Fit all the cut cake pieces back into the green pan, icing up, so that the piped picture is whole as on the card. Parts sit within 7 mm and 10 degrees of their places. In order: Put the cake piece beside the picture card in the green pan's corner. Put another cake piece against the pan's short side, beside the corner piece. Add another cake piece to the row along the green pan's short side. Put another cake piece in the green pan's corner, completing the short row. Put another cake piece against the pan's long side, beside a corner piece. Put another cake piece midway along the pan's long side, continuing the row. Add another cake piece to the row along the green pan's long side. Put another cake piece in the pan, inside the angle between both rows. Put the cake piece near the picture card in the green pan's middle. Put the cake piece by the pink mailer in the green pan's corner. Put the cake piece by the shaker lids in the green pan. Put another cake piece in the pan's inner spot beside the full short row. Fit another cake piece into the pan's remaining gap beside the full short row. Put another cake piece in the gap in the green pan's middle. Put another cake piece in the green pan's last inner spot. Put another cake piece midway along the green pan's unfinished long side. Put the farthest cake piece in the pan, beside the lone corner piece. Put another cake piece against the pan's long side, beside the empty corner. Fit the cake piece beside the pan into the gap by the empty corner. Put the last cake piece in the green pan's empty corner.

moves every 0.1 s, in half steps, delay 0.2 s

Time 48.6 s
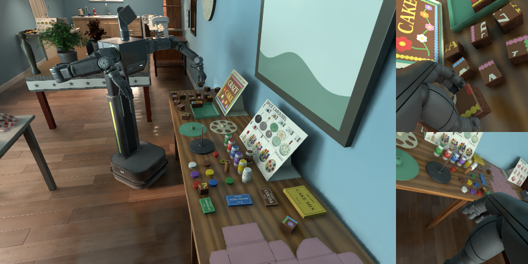C532 R400631553500600500587500450081t513490603i518589604m503590605r489590602l476588586e306604567 L512674738488597519449478583037t513486604i520436605m505436605r492466551l482467546e449598782

L518498352500520500500r500499498l500499499
L516498352500520500500
L516500352498520500500e576496403
L516506352498520500500
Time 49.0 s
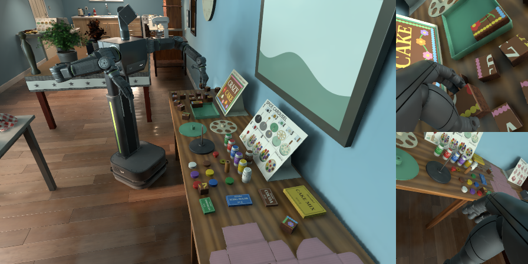C532 R400632553500600500587500450081t513490603i518589604m503590605r489590602l476588586e306604568 L516673713490597521459477588036t513485604i520436605m505436605r492466549l482466544e463597769

L518516354499520498500r499499499
L516528362500520498500i499505499m500505499
L513536376499518498500
L510536406498512500500
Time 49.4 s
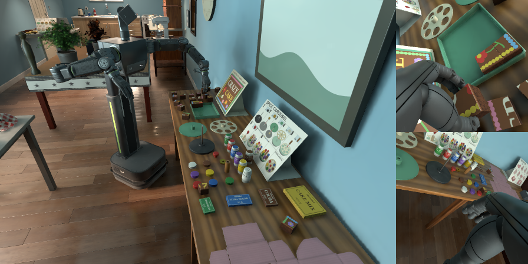C532 R400631552500600500587500450081t513490603i518589604m503590605r489590602l476588586e306604568 L519674688493597522470477593036t512485604i520436605m505436605r492465548l482466544e475598750

L505530435498508500500
L501518467
L501508488
hold
